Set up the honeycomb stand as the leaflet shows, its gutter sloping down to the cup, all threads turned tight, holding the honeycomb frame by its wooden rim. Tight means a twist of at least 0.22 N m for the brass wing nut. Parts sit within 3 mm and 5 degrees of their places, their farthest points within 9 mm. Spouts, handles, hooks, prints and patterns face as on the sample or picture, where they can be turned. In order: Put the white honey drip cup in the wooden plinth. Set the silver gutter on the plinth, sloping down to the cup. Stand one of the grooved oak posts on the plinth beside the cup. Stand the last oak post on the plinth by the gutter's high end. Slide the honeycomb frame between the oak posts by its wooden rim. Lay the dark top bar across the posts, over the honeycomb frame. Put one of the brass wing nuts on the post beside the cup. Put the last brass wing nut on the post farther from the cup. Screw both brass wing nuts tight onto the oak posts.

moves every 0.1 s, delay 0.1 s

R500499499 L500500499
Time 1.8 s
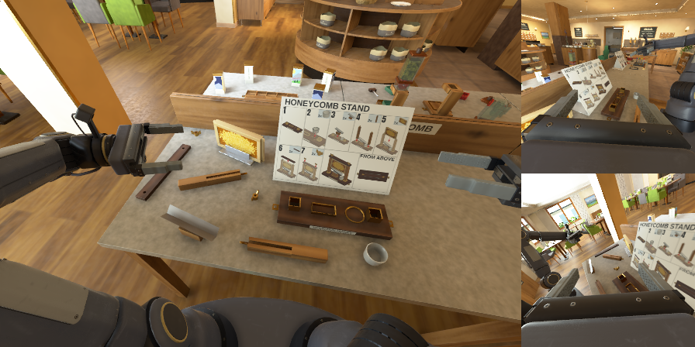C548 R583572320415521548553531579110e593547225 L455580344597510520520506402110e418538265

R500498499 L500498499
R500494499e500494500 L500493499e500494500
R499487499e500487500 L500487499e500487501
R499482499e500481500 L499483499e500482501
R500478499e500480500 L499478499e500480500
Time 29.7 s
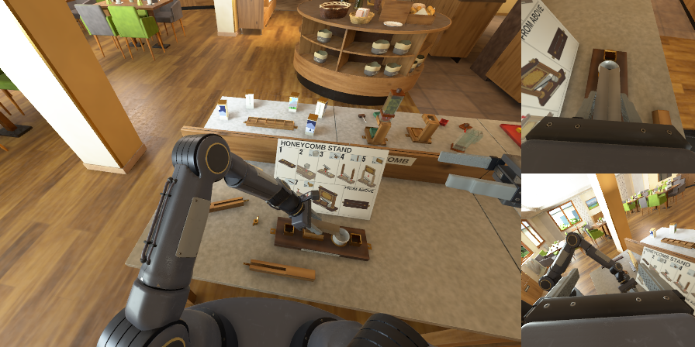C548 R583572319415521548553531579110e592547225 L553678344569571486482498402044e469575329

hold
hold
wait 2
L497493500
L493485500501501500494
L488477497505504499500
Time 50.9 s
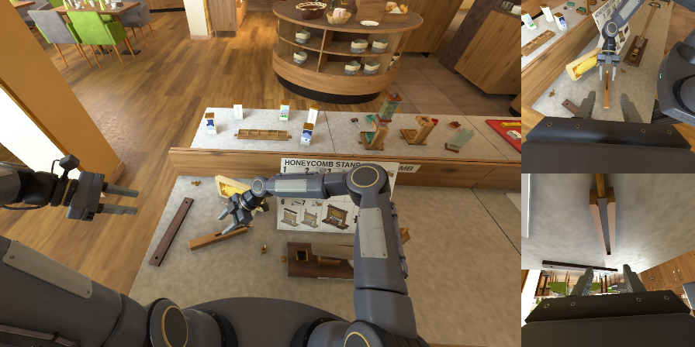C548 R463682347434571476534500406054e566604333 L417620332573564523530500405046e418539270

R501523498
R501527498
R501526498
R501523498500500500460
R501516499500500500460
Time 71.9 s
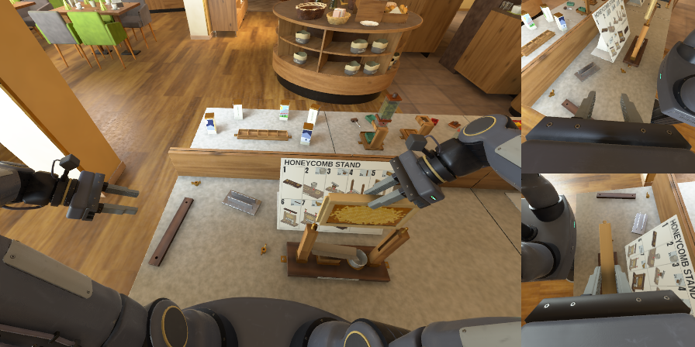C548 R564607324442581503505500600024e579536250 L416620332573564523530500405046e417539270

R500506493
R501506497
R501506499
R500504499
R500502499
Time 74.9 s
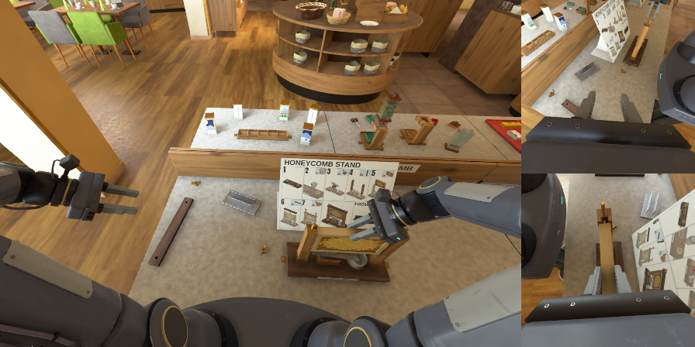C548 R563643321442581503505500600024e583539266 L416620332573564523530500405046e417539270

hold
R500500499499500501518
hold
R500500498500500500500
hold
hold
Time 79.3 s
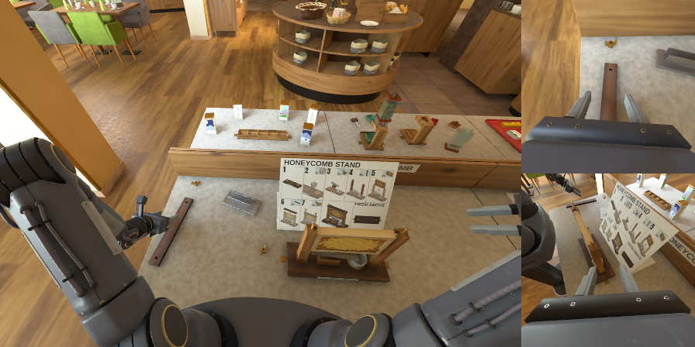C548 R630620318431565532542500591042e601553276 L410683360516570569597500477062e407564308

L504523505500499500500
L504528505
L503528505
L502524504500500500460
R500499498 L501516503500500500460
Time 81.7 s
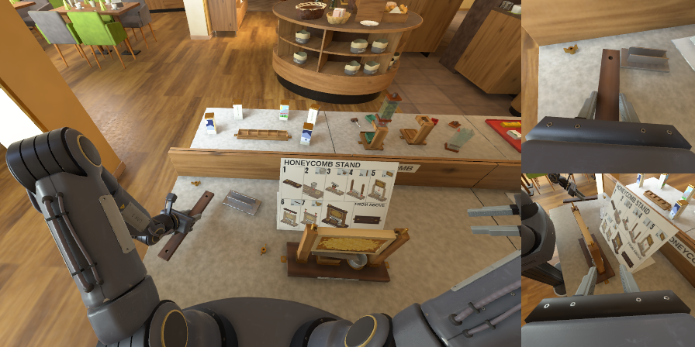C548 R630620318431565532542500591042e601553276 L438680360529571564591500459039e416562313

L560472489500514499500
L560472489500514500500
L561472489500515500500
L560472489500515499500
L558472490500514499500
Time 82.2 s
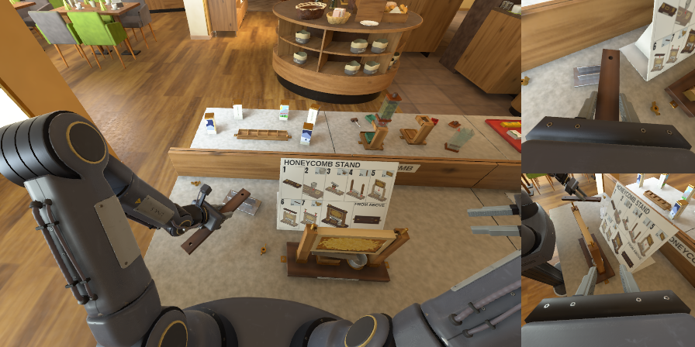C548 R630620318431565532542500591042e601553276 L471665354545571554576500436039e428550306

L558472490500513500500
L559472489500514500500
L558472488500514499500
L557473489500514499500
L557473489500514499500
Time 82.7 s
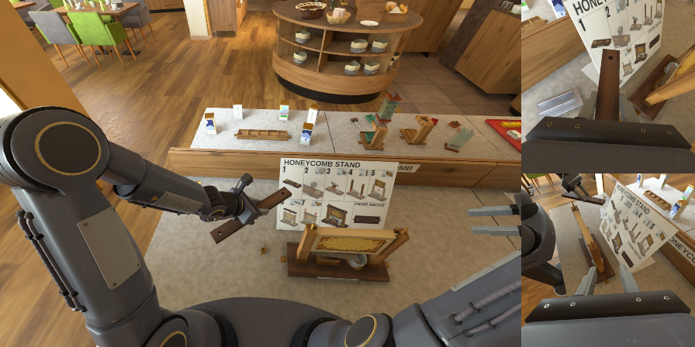C548 R630620318431565532542500591042e601553276 L504650348558571540557500418039e436543298

L557472488500514499500
L558472488500514499500e494516523
L557472489501514499500e502518527
L559471487500514499500e508521530
L558471488500514500500e515523530
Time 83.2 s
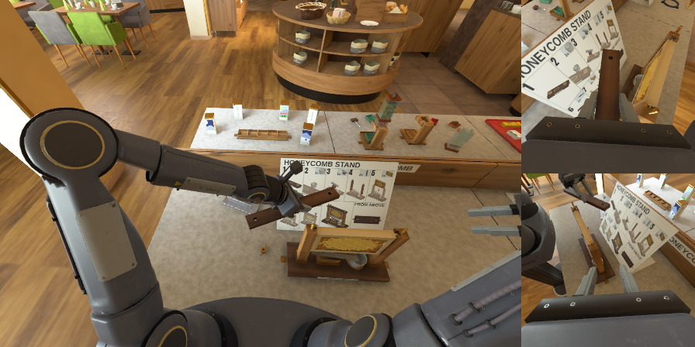C548 R630620318431565532542500591042e601553276 L536636343566571524534500406039e435549307

L559471487500515499500
L557472487500514499500
L555473488500513499500
L551478488500513499500
L534495491500511499500
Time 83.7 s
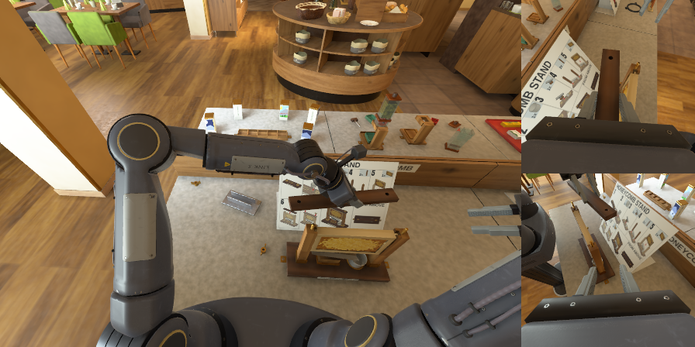C548 R629620318431565532542500591042e601553275 L568621336570571505508499400039e448562322

L518511495501509499500
L505516498501506499500
L500513498500504500500
L498507498
hold
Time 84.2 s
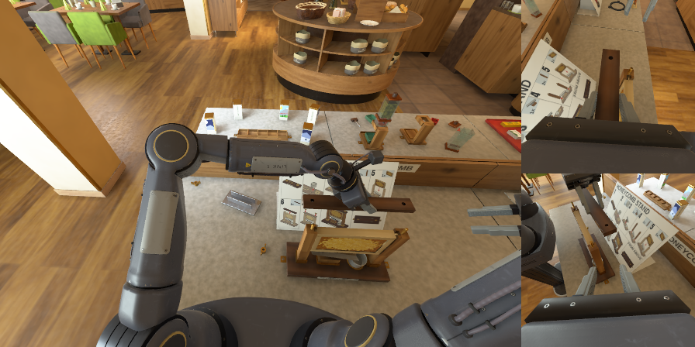C548 R629620318431565532542500591042e601553275 L575626334571571496494500400039e457572329

hold
hold
L499499499
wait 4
L498499498
hold
hold
hold
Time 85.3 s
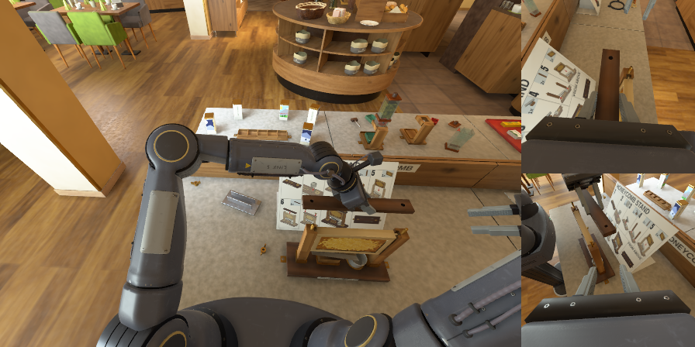C548 R629620318431565532542500591042e601553275 L575627334571571496494500400039e457572329

L499499497
L499499494
L499500486
L499501479500500501500e504487491
L499502474
L499502474501500502500
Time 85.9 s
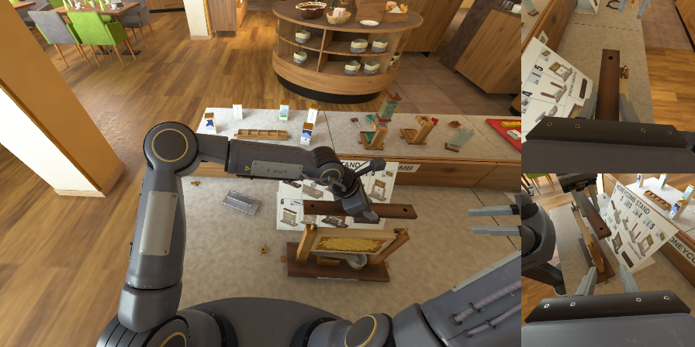C548 R629620318431565532542500591042e601553275 L575627329570571496494500400039e457569327

L498504480
L499504487
L499505493
L499505497
L498504499
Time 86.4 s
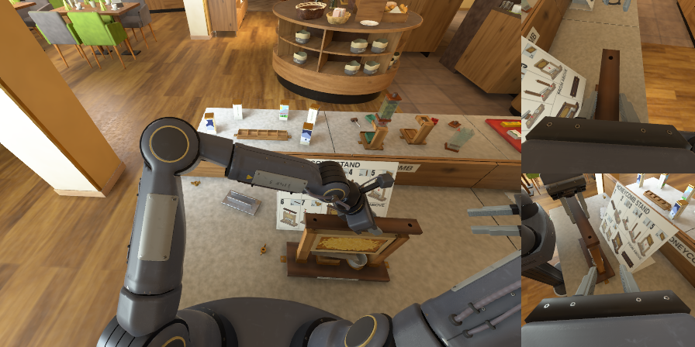C548 R629620318431565532542500591042e601553275 L575629320569572496494500400039e460564323

L498503499
L498503499
L498503499
L498502499
L499501499
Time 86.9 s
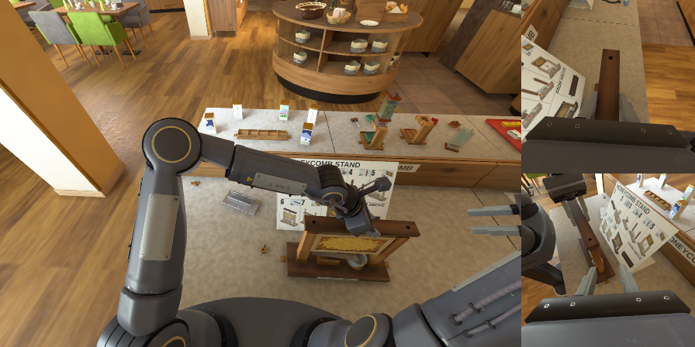C548 R629620318431565532542500591042e601553275 L575632320569572496494500400039e460564323

L499500499
hold
hold
L499500499
L499501499
L498504499500500499500
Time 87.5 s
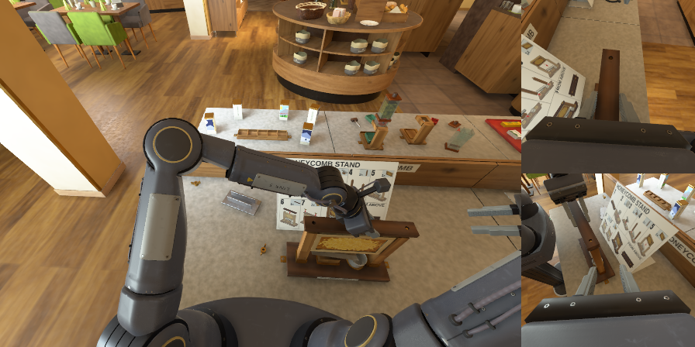C548 R629620318431565532542500591042e601553275 L575633320569572496494500400039e460565324

L498506499
L498508499500500499500
L498508498500500499500
L498505499
L498502499
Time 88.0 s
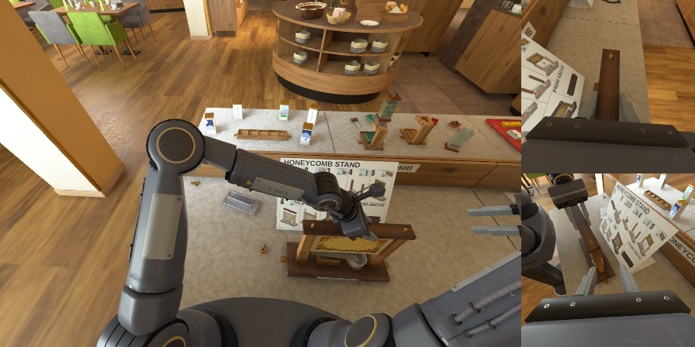C548 R629620318431565532542500591042e601553275 L575637320570571496494500400039e461566324

hold
hold
L499500499500500500517
hold
hold
L499500499
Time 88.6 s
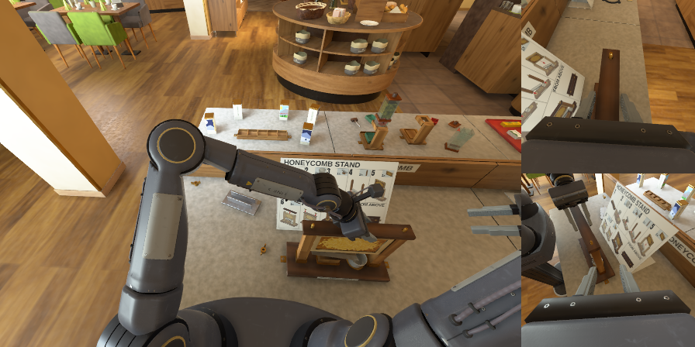C548 R629620318431565532542500591042e601553275 L575637320571571496494500400053e461566324

hold
hold
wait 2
L497492499
L494482499500500500532
L492469499500500501500
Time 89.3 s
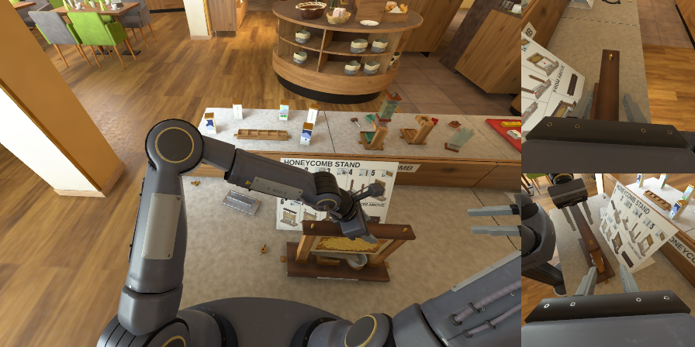C548 R629620318431565532542500591042e601553275 L574635320571571496494500400056e460566324

R497499499 L491459500500500502500
R493499499500499499500 L493450500500500504500
R487499500501498498500 L493448501500500506500e495486488
R471499502503495495500 L484464506500500506500e492489491
R453498504504492492500 L472484513500500506500
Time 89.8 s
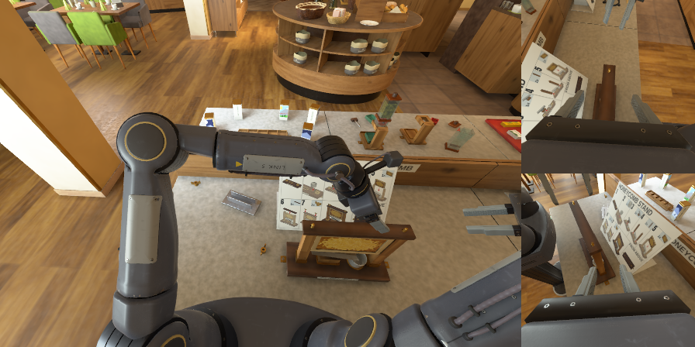C548 R625620318431566531540498592042e599551275 L570612321565575496495500400088e454560320

R441498505504489490500 L459506521500500507500
R438499505505488489500 L451520525500500507500
R437499505505488489500 L449526527501500507500
R437498505505489489500 L449526526501500507500
R438498505505489489500 L450525525500500506500
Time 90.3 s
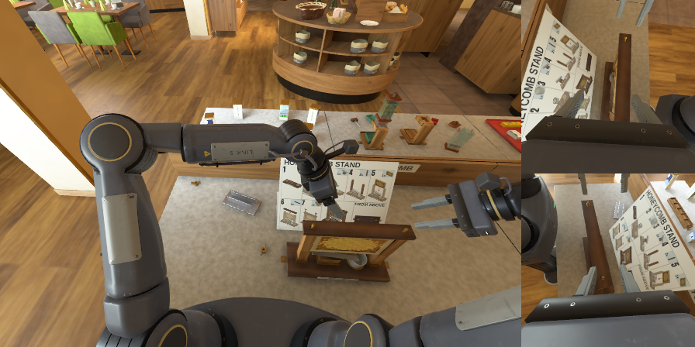C548 R594620322439576524519484597042e583538259 L547619334555583497495500400088e440561320

R437498506505488489500 L449526526500499507500
R437498506505488490500 L449525527500499507500e475506497
R438499506505488490500 L450525527500500507500
R438499506505488489500 L450526526501500507500
R437498506505488489500 L449526526501500507500
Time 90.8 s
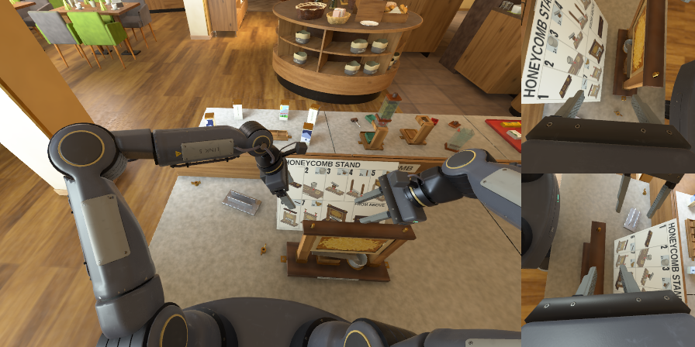C548 R559620326451585519492474596042e578536244 L520633349545589497495499400088e424565320

R437498506505488490500 L449525526500500507500
R438499506504488491500 L450524526500499507500
R438499506503487491500 L450525527501499507500
R437498506502487491500 L449526527501500507500
R441500505501487491500 L450524526500500507500
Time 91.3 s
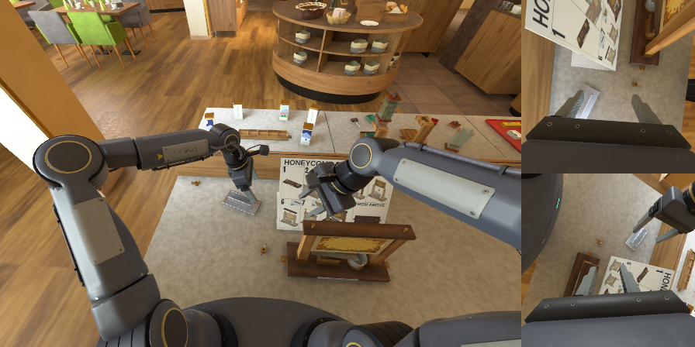C548 R525619329465592516464471589042e579536253 L492647364533594498496499400088e413571319

R443505505501486491500 L449525527500499508500
R454516504501486491500 L450525527501499507500
R467528502501486492500 L451524526501500507500
R481543500500485492500 L450524526501500507500
R493555499499485492500 L450525526501499507500
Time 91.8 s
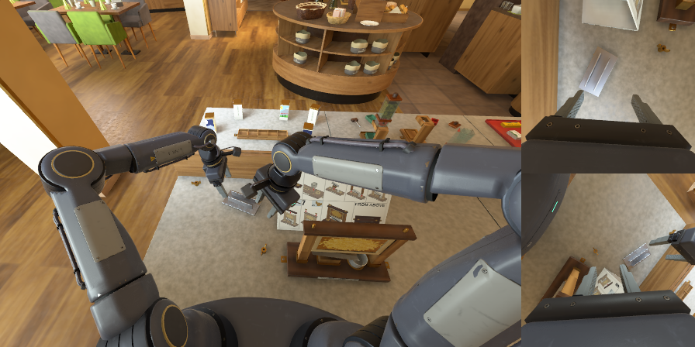C548 R500629332478597509437479575042e568537277 L465661379520598499497499400088e408579320

R501561498499486493500 L451525526501499507500
R503563498499486493500 L450524527501500507500
R503564498499485492500 L450524527501500508500
R503561498499485492500 L452523525500500507500
R503560497499486493500e469531537 L454522524501500507500
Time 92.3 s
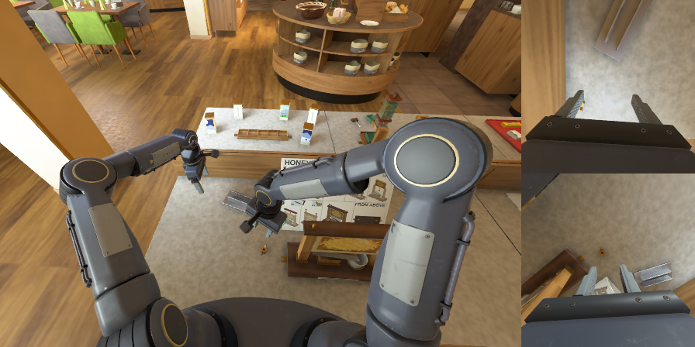C548 R500663331492600502416492554042e553546298 L437675394507600499497499400088e406591324

R502551499499489494500e473529530 L462518520501499506500
R503534499500493496500e480521519 L476511513501499504500
R502517498500496498500 L488505506
R501505499500498499500 L497500502
L500499500
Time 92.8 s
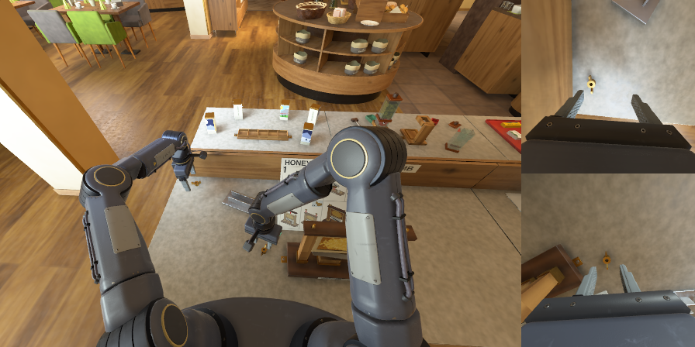C548 R501683330500600499409500541042e540559312 L422683402501600500498500400088e408601328

hold
R501499499 L501499499
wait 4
L502499499
R502500499 L503499499
hold
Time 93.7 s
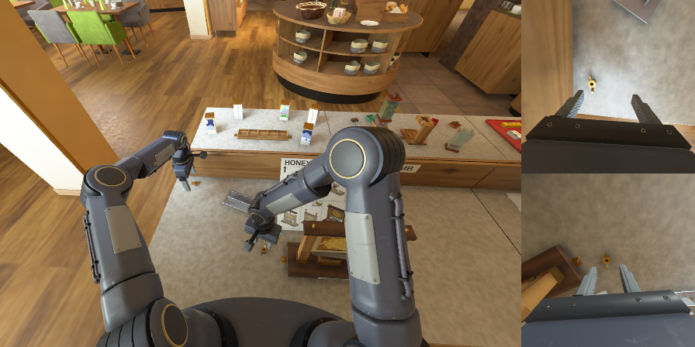C548 R501683331500600500409500541042e540559312 L422683402501600500498500400088e408601328

hold
hold
R502506499 L501503500
R503515499501501500500 L502508502500500501500
R503523499501502500500 L502517505
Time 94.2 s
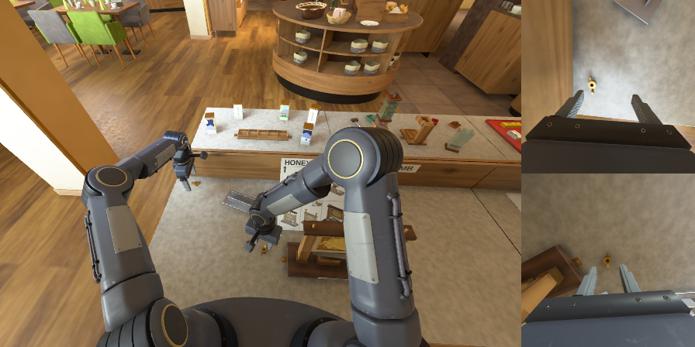C548 R502685331500600500409500541042e540560313 L422684403500600500498500400088e408601329

R503528499500502500500 L502524507
R502527499 L501526505500499500500
R502523499500501501460 L500522503
R501516499501500501460 L500517500
R501509499501500500460 L501514499
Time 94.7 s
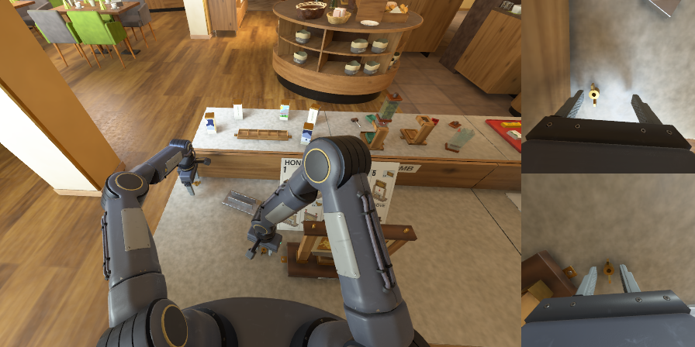C548 R503699331500600500410500543042e532568317 L423697406500600500499500400088e412611332

R501503499 L501509499
R501500499500500500464 L501505499
hold
R500499499
L501498499500500500460
